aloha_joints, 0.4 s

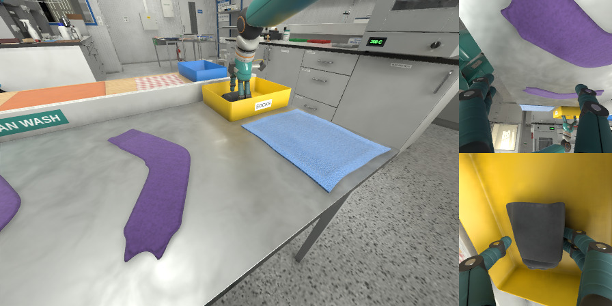R joints 84 42 -102 28 112 -49 -166, 698 -399 842, 36 -8 -93, -91 19 -37, 79, tips 0 -48 145, 12 47 147, -12 48 147. L joints -59 140 34 109 -12 34 -14, 362 240 902, 0 -58 -81, 100 0 0, 126, tips 0 75 145, 12 -74 147, -12 -74 147. Torso joints 482. Base. Head -32 38. Camera 181 -46 1050, 67 -42 -62, -53 -85 0
[-1.036, 2.436, 0.600, 1.902, -0.216, 0.585, -0.238, 1.00, 0.000, 0.075, 0.145, 0.012, -0.074, 0.147, -0.012, -0.074, 0.147, 1.474, 0.730, -1.779, 0.488, 1.956, -0.858, -2.890, 0.62, 0.000, -0.048, 0.145, 0.012, 0.047, 0.147, -0.012, 0.048, 0.147, 0.482, 0.000, 0.000, 0.000, -0.557, 0.664]

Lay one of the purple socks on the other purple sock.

[-1.036, 2.436, 0.600, 1.902, -0.216, 0.585, -0.238, 1.00, 0.000, 0.075, 0.145, 0.012, -0.074, 0.147, -0.012, -0.074, 0.147, 1.480, 0.733, -1.783, 0.496, 1.950, -0.866, -2.883, 0.63, 0.000, -0.048, 0.145, 0.012, 0.048, 0.147, -0.012, 0.047, 0.147, 0.482, 0.000, 0.000, 0.000, -0.557, 0.664]
